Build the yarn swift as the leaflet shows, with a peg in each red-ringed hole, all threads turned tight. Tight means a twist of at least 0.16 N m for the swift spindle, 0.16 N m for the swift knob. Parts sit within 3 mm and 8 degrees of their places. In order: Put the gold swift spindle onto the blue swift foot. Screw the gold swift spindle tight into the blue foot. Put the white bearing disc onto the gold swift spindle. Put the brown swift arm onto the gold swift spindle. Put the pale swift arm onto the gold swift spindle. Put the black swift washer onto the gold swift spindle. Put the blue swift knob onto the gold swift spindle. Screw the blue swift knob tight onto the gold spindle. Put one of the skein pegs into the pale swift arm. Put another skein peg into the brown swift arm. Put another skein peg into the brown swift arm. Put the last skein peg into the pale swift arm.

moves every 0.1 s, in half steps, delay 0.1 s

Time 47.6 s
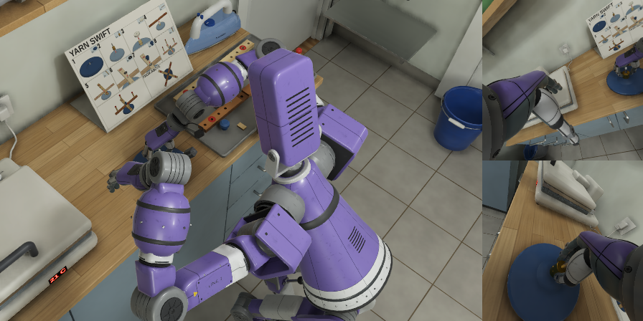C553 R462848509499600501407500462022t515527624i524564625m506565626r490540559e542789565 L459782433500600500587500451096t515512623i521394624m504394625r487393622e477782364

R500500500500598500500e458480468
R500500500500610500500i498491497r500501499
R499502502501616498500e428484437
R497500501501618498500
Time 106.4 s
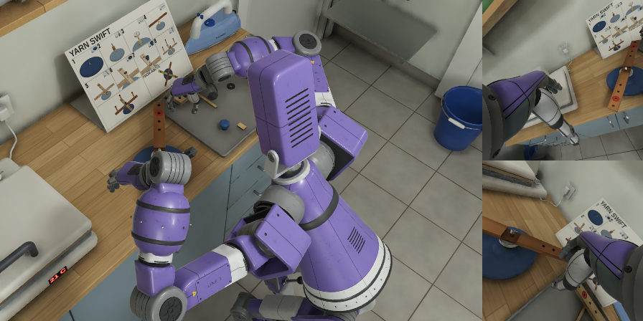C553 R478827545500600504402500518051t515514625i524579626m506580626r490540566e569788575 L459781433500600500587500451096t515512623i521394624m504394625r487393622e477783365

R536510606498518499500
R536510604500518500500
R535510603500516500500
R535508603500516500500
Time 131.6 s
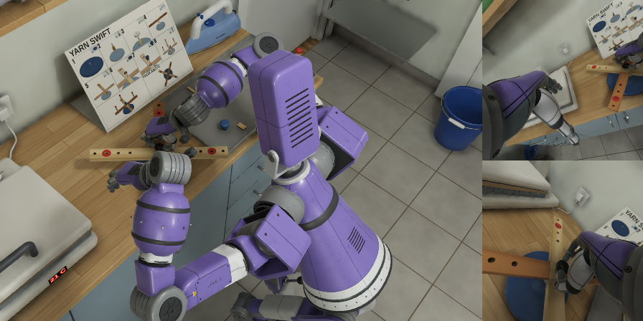C553 R462836510500600500403500525013t518527607i517565608m506545563r490543556e537778559 L459781433500600500587500451096t515512623i521394624m504394625r487393622e477783365

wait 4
R500502500
R500506500
R500510500
R500510500
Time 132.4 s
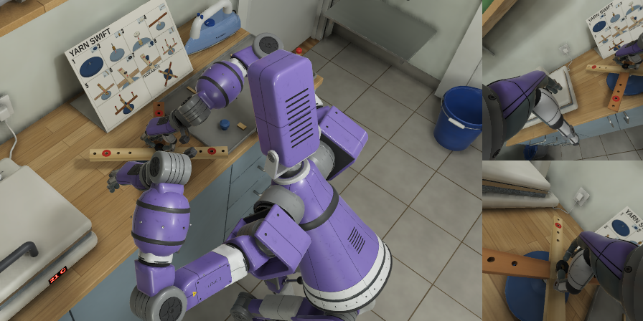C553 R462836510499600500403499525013t518527607i517565608m506545563r490543556e537778559 L459781433500600500587500451096t515512623i521394624m504394625r487393622e477783365

R500510500
R500510500
R500512500
R500512500
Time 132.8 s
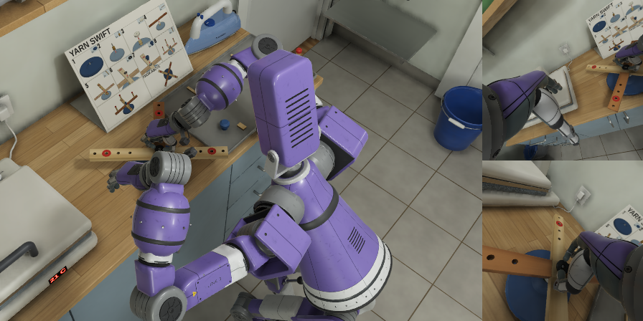C553 R462839510499600500403499525013t518527607i517565608m506545563r490543556e537780559 L459781433500600500587500451096t515512623i521394624m504394625r487393622e477783365

R500512500
R500510500
R500510500
R500508500
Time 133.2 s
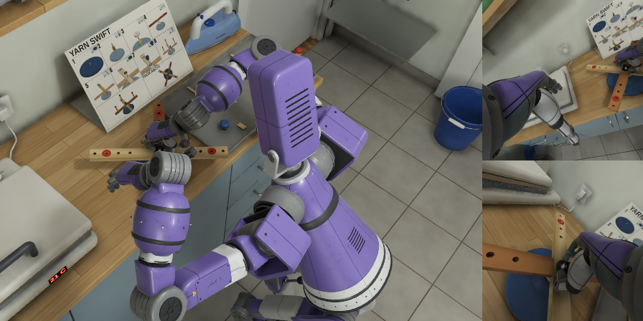C553 R462841510500600500403500525013t518527607i517565608m506545563r490543556e536781560 L459781433500600500587500451096t515512623i521394624m504394625r487393622e477783365

R500506500
hold
hold
hold
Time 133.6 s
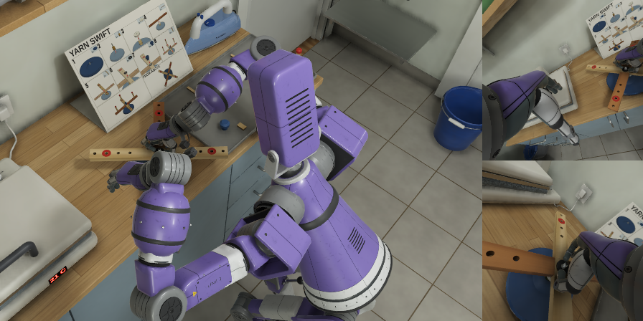C553 R462842510499600500403499525013t517527606i517566608m506545563r490543556e536782560 L459781433500600500587500451096t515512623i521394624m504394625r487393622e477783365

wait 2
Rt499504499i501494498
Rt500501500i500499500
Rt500499500i500501500
Rt500498500i500502500
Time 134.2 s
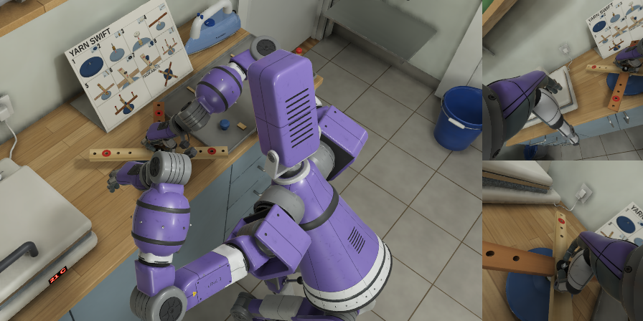C553 R462842510500600500403500525013t517527607i517566609m506545563r490543556e536782560 L459781433500600500587500451096t515512623i521394624m504394625r487393622e477783365

Rt500497501i500503500
Rt500497500i500503500
Rt499496500i499507500m500499503r500499503
Ri499507499m500499506r500499505
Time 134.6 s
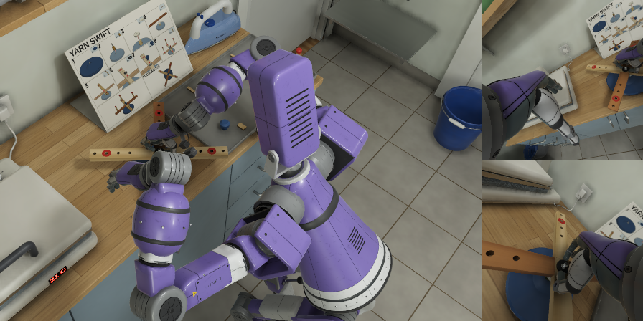C553 R462842510500600500403500525017t517524607i517568608m506545563r490543556e536782560 L459781433500600500587500451096t515512623i521394624m504394625r487393622e477783365

Rm500500506r500499505
Rm500500506r500499505
Ri500499500m500500506r500499505
Ri500498501r500499504
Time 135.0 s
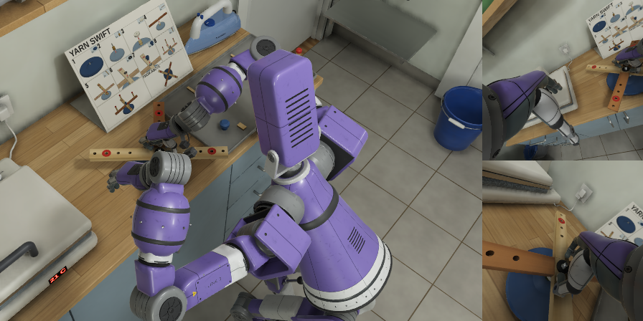C553 R462842510500600500403500525023t516521607i516575607m506544569r490542561e536782560 L459781433500600500587500451096t515512623i521394624m504394625r487393622e477783365

hold
Ri500499500r500499501
R500494500i500499500
R500478500
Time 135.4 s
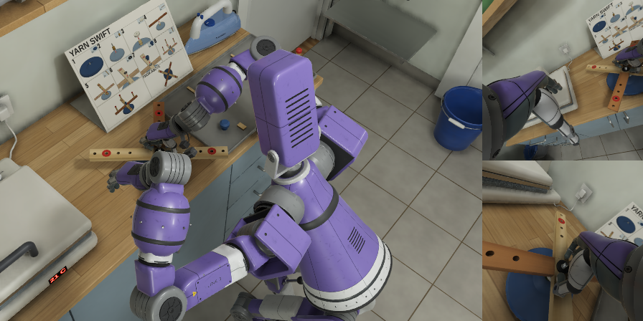C553 R462842510500600500403500525022t516521607i516573608m506544574r490540566e536782560 L459781433500600500587500451096t515512623i521394624m504394625r487393622e477783365

R500460500e508474497
R500452500e509470495
R500458500e505476494
R500476500
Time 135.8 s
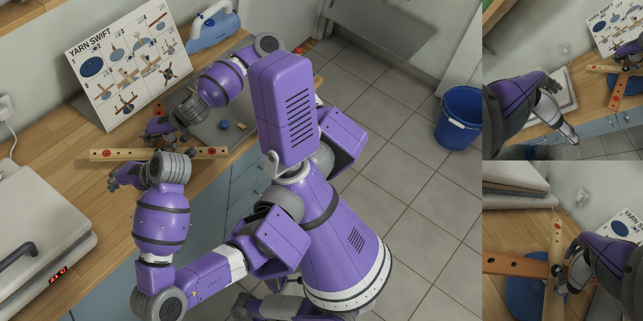C553 R462834510499600500403499525022t516521607i517572608m506544574r490540566e537778559 L459781433500600500587500451096t515512623i521394624m504394625r487393622e477783365

hold
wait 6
Ri500501501
Rt501496506i499506508
Rt501486515i498517516
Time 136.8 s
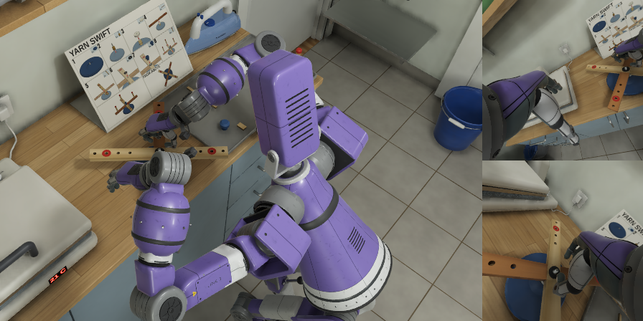C553 R462832510500600500403500525022t516521607i516573609m506544574r490540566e538776559 L459781433500600500587500451096t515512623i521394624m504394625r487393622e477783365

Rt501475516i499527514
Rt498473509i500521507
Rt499482502
Rt498492499i500505498
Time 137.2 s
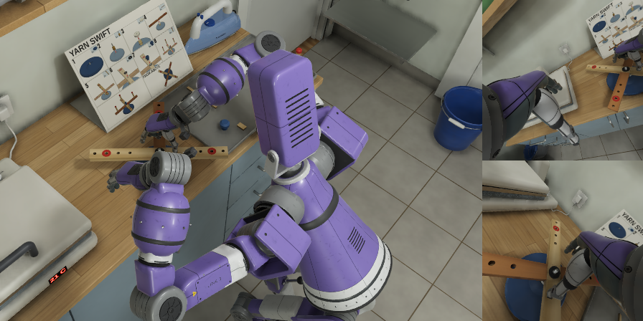C553 R462832510500600500403500525065t516493624i515602625m506544574r490540566e538776559 L459781433500600500587500451096t515512623i521394624m504394625r487393622e477783365

Rt499497499i500504499
hold
hold
hold
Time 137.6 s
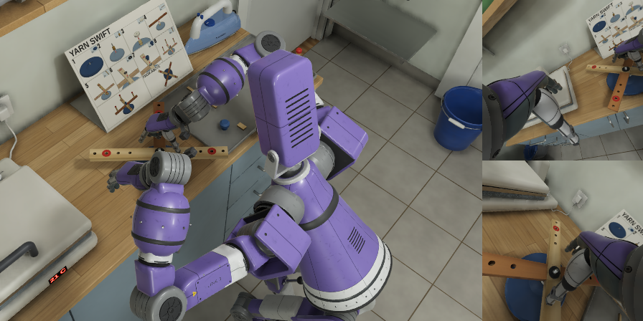C553 R462832510500600500403500525071t515488623i515605624m506544574r490540566e538776559 L459781433500600500587500451096t515512623i521394624m504394625r487393622e477783365

R501486503t500509502i500491502
R506472507500498500500t500515502i500485502
R523474521500488500500t500515501i500484501
R542486539500478500500t500511500i500489500
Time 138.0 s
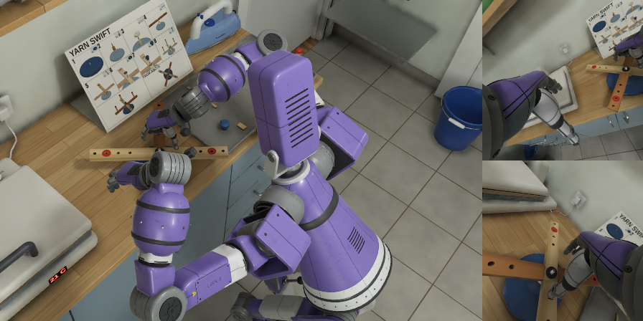C553 R462828511500600500403499524054t515499625i515593626m506544574r490540566e539775559 L459781433500600500587500451096t515512623i521394624m504394625r487393622e477783365

R561496558498470499500t500509500i500489500
R573504568498464499500t500511500i500489500e610530558
R577510572500462500500t500502500i500498500e617530548
R579512573501460498500t500507499i500494499m500500499r500500499
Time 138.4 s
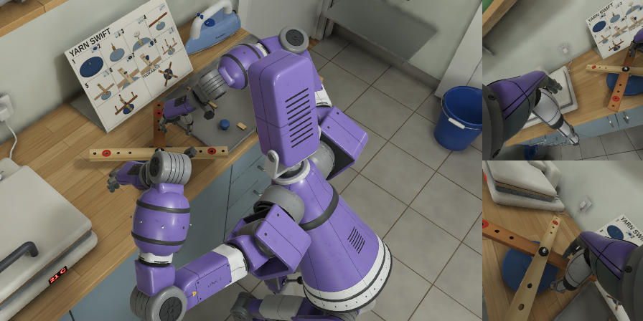C553 R473828521500600500400500505037t515510625i515580626m506544574r490540566e556779569 L459781433500600500587500451096t515512623i521394624m504394625r487393622e477783365

R579512573501460498500t500501500i500498500m500500501r500500501
R577512572500462500500t500503500m500500501r500500501
R575512571498462499500t500502500i500497500
R577514572499462497500t500508499i501491499m500500498r500501498
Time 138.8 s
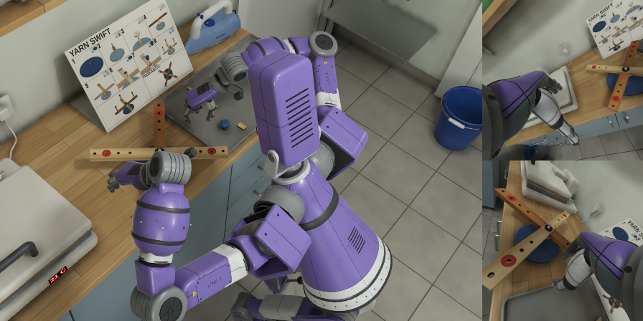C553 R492830538499600500403499474031t515515625i515577626m506544575r490540566e580788576 L459781433500600500587500451096t515512623i521394624m504394625r487393622e477783364

R576522574501460498500t500501500i500499500m500500499r500500499
R572532570501462498500i500503500m500500501r500500501
R560548558501470498500t500498500m500500501r500500501
R543558541501478498500
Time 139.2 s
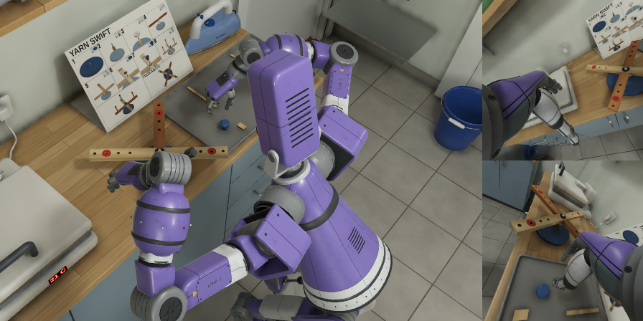C553 R507836553499600500414499449027t515517624i515575625m506544574r490540566e598796575 L459781433500600500587500451096t515512623i521394624m504394625r487393622e477783364

R523558521501486498500i500501500
R507548508
R500528500
hold
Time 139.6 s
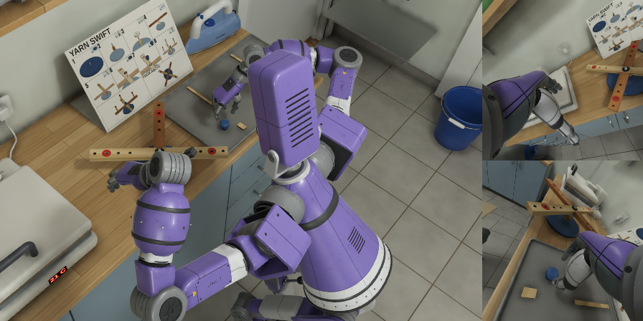C553 R511846557500600500418500442028t515517624i515576625m506544574r490540566e603799574 L459781433500600500587500451096t515512623i521394624m504394625r487393622e477783364

hold
hold
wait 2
R500520500
R499540502
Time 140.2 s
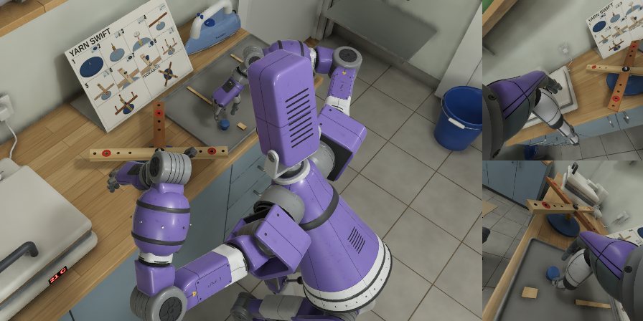C553 R511847557500600500418500442028t515517624i515577625m506544574r490540566e603800574 L459781433500600500587500451096t515512623i521394624m504394625r487393622e477783364

R499550502
R500540500
R500524500
hold
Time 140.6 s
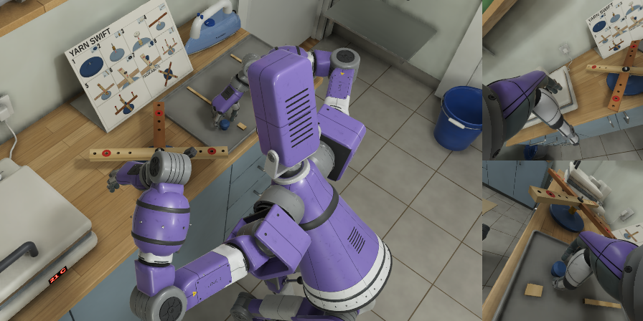C553 R511856557500600500418500442028t515517624i515577625m506544574r490540566e602801574 L459781433500600500587500451096t515512623i521394624m504394625r487393622e477783364

hold
hold
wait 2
Rt500503500i500498500
Rt500505500i500496500
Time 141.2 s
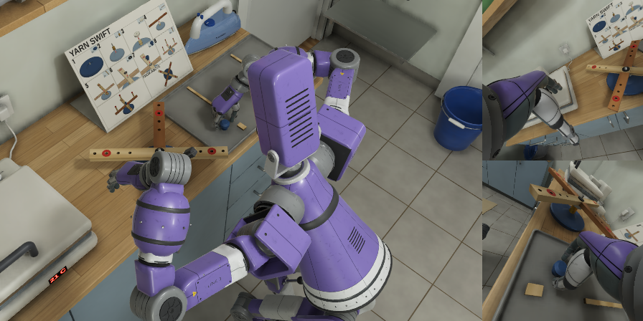C553 R511857557500600500418500442028t515517624i515577625m506544574r490540566e602801574 L459781433500600500587500451096t515512623i521394624m504394625r487393622e477783364

Ri500496500
Rt500504500i500496500
Rt500503500i500496500
Rt500503500i500496500
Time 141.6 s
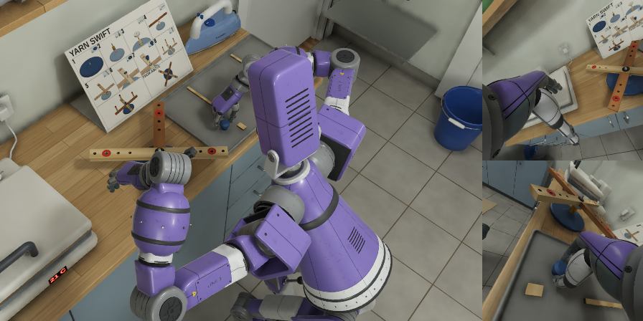C553 R511857557500600500418500442020t515522624i515572625m506544574r490540566e602801574 L459781433500600500587500451096t515512623i521394624m504394625r487393622e477783364

Rt500504500i500496500
Rt500501500i500499500
Rt500506499i500494499m500500499r500500499
Rt501513497i502487497m500500497r500500497
Rt501517496i502484496
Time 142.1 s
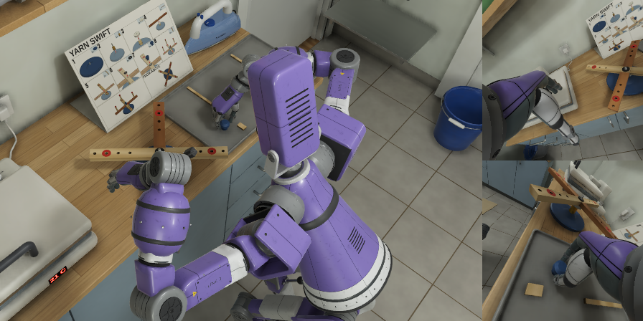C553 R511857557500600500418500442018t515524624i515570625m506544574r490540566e602801574 L459781433500600500587500451096t515512623i521394624m504394625r487393622e477783364

Rm500500497r500500497
Rt501517495i502483495m500500497r500500497
Rm500500497
Rt501517496m500500497r500500497
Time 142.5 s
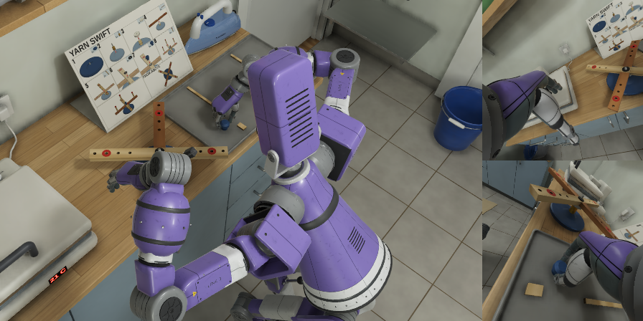C553 R511857557500600500418500442016t515525624i516569625m506544570r490541562e602801574 L459781433500600500587500451096t515512623i521394624m504394625r487393622e477783364

Rt501516496m500500497
Rm500500497r500501497
hold
Rt501517496m500500497r500501498
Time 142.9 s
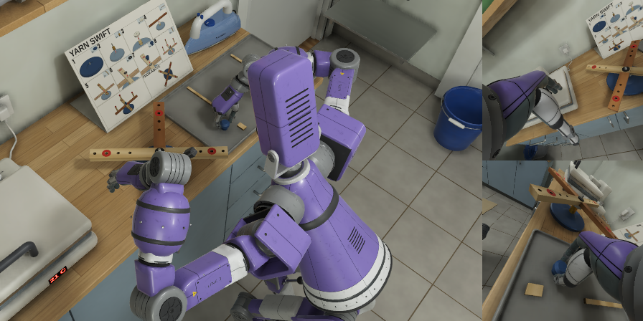C553 R511857557500600500418500442016t515525624i516568625m506544566r490541558e602801574 L459781433500600500587500451096t515512623i521394624m504394625r487393622e477783364

R500496500
R499478497
R496456494500496500500m500501499r500501499e497486503
R479436479500488500500e474478508
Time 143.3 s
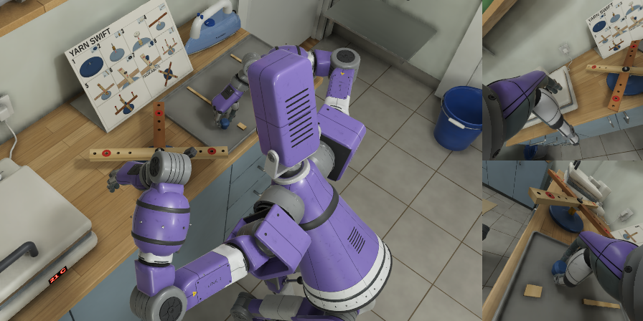C553 R511855557500600500418500442016t515525624i516568625m507544563r490542557e602801574 L459781433500600500587500451096t515512623i521394624m504394625r487393622e477783364

R457428463500480500500e443474514
R441434445500472500500e418470511
R429444433500468500500e399468509
R425458429500466500500e389472503
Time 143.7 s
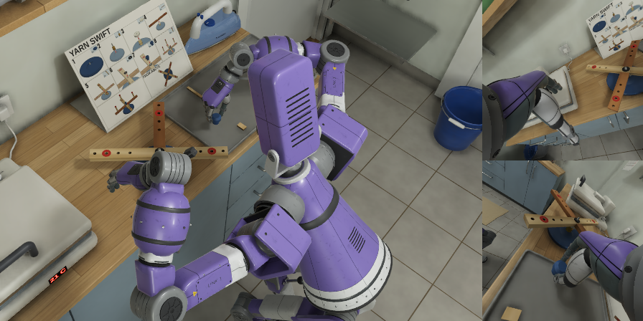C553 R502840548500600500429500430016t515525624i516568625m506545562r490543556e592796576 L459781433500600500587500451096t515512623i521394624m504394625r487393622e477783364

R424464426500464500500e384472494
R422464425500464500500e384476485
R422464425500462500500e380478474
R422468425499462502500e382480464
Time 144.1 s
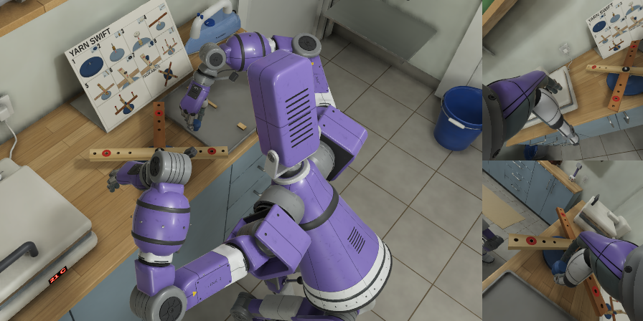C553 R486832532501600500450501414016t515525624i516568625m506545562r490543556e568790575 L459781433500600500587500451096t515512623i521394624m504394625r487393622e477783365

R420466424499464502500e381482453
R422468425500466500500e385488444
R428474430500466500500e397486436
R441486445499472502500
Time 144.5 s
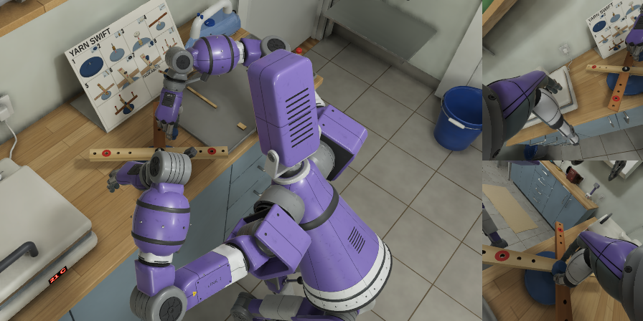C553 R471825518501600500471500404016t515525624i516568625m506545562r490543556e543786566 L459781433500600500587500451096t515512623i521394624m504394625r487393622e477783364

R457500459499480502500
R477516479499490502500
R492528494
R499522502502500501500
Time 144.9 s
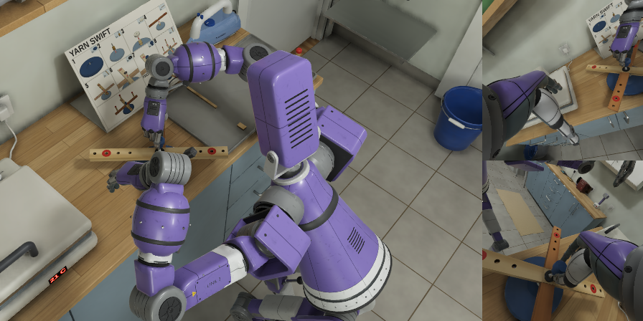C553 R461826509500600499487499401016t515525624i516568625m506545562r490543556e530786556 L459781433500600500587500451096t515512623i521394624m504394625r487393622e477783365

hold
hold
hold
hold
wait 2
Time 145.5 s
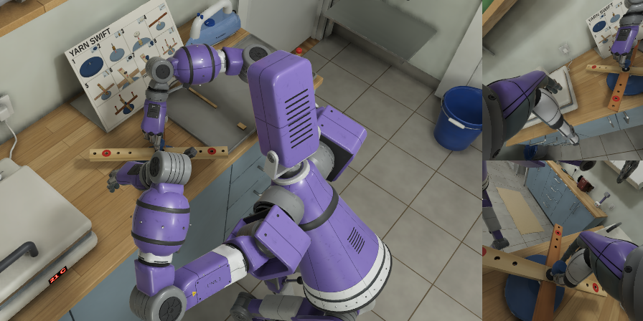C553 R462828509500600500487500401016t515525624i516568625m506545562r490543556e530788556 L459781433500600500587500451096t515512623i521394624m504394625r487393622e477783365

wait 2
R500502500
R501506503
R501508503
R500510500
R500510500
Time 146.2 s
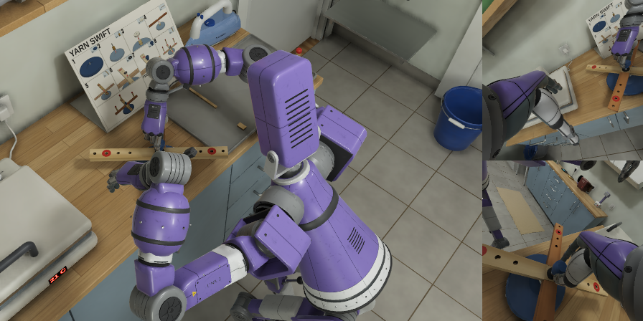C553 R462829510500600500487500401016t515525624i516568625m506545562r490543556e530788557 L459781433500600500587500451096t515512623i521394624m504394625r487393622e477783365

R500510500
R500508500
R500506500
R500504500
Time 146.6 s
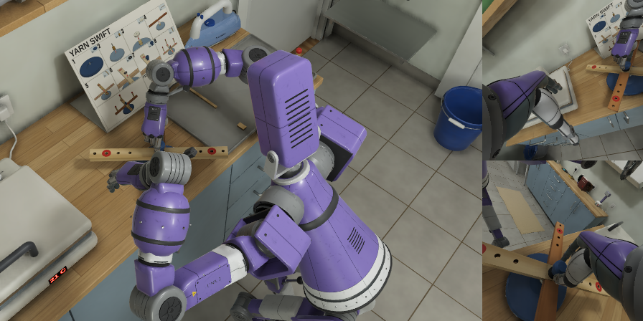C553 R462831509500600500487500401016t515525624i516568625m506545562r490543556e530789557 L459781433500600500587500451096t515512623i521394624m504394625r487393622e477783365

hold
hold
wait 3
R502502501500510500500t503517495
R502502501500522500500
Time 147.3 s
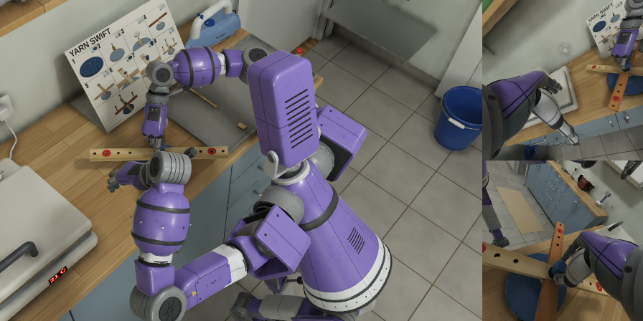C553 R462831509500600500486500401016t515525624i516568625m506545562r490543556e530790557 L459781433500600500587500451096t515512623i521394624m504394625r487393622e477783365

R501502503500542500500e531486523
R501502503500560500500
R502502501500580500500e552456526
R502502501500596500500e556432517
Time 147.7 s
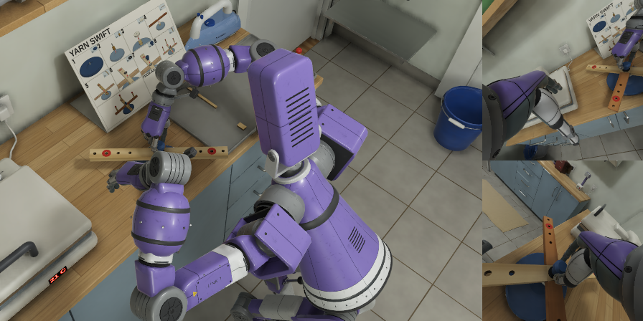C553 R462831510500600500454500411016t516526624i516569625m506545562r490543556e536787561 L459781433500600500587500451096t515512623i521394624m504394625r487393622e477783364

R504500502500596500500e547414499
R504500502499586502500
R504502502499580502500
R504502500500582500500e500450471
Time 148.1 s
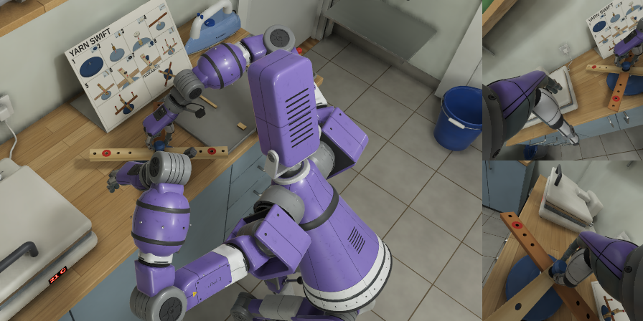C553 R462831510500600500409500458016t516526624i516569625m506545562r490543556e545772561 L459781433500600500587500451096t515512623i521394624m504394625r487393622e477783364

R503502499501580498500t501515496e484486482
R503502499500588500500e466508483
R503502499500600500500e450510471
R503502499502608501500
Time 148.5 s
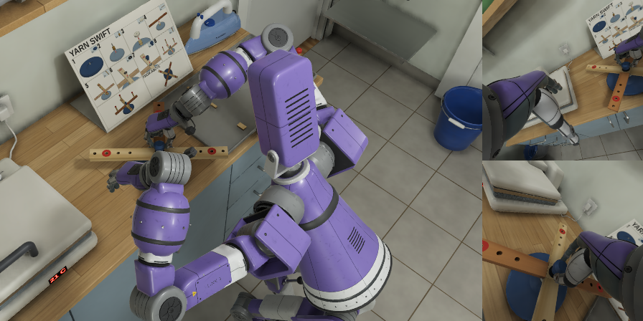C553 R462831510500600499402500518016t516527624i516570625m506545562r490543556e542767557 L459781433500600500587500451096t515512623i521394624m504394625r487393622e477783365

R503502499503610499500
R503502499501608498500
R503502499501612498500e435484411
R501502498501612498500
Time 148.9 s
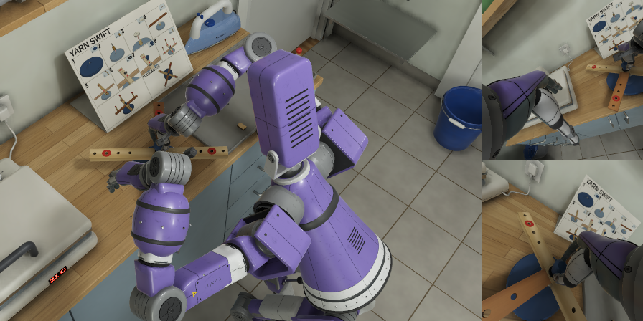C553 R462831509500600499443501582016t517526624i516569625m506545562r490543556e529765545 L459781433500600500587500451096t515512623i521394624m504394625r487393622e477783365

R501500498503610499500e443508417
R502502496503586499500
R503502499501544498500
R503500499
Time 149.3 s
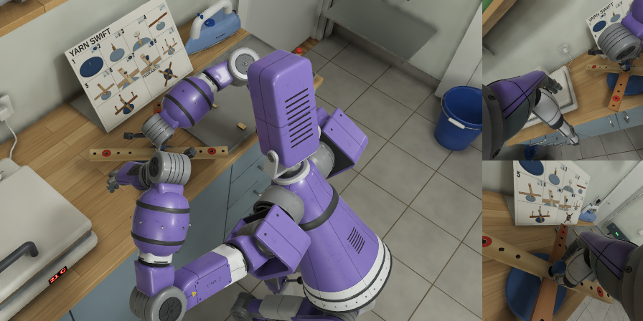C553 R462831509500600500507500600016t517526624i516569625m506545562r490543556e518766529 L459782433500600500587500451096t515512623i521394624m504394625r487393622e477783365

R503500499500500500500
hold
hold
R500500500500500500500
hold
